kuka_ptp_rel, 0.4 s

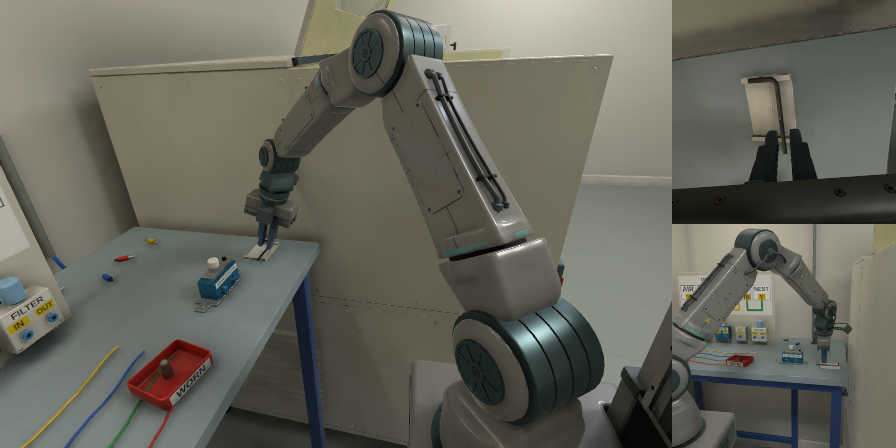R joints 56 36 17 93 1 39 -130, 520 -386 43, 29 -2 -96, -95 7 -29, 12. Torso joints 501. Base. Camera 184 312 453, 20 -87 -44, -98 -20 -5

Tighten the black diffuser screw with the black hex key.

PTP_REL {A1 -0.55, A2 2.39, A3 0.02, A4 -0.77, A5 -0.54, A6 -1.49, A7 -0.42}
